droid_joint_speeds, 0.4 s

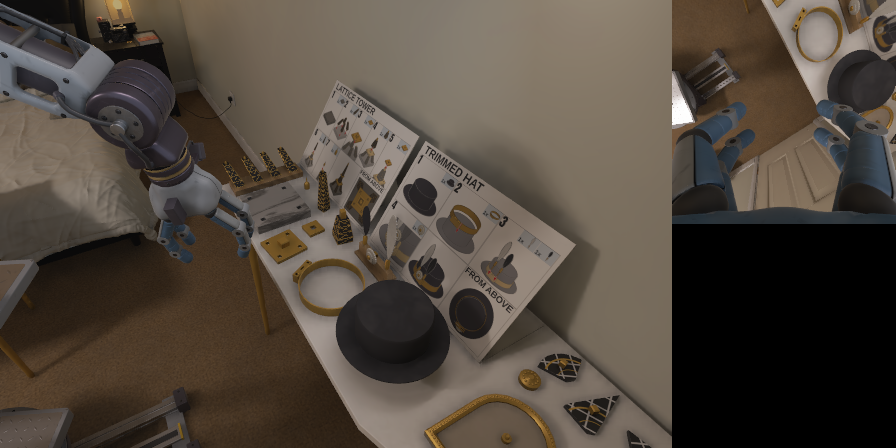R joints 1 18 101 9 52 -1, 833 21 318, 16 12 -98, 98 -10 15, 79, tips 18 -50 147, 18 45 147, -18 45 147, -18 -45 147. Torso joints 424. Base. Camera 989 -468 764, 5 76 -65, 100 -8 -1

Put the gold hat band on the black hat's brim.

[-0.45, 0.51, -0.44, -0.43, 0.00, -0.29, 0.39, 0.000, -0.002, 0.000, 0.000, 0.033, 0.002, 0.000, 0.033, 0.002, 0.000, -0.033, 0.002, 0.000, 0.000, 0.000, 0.000]
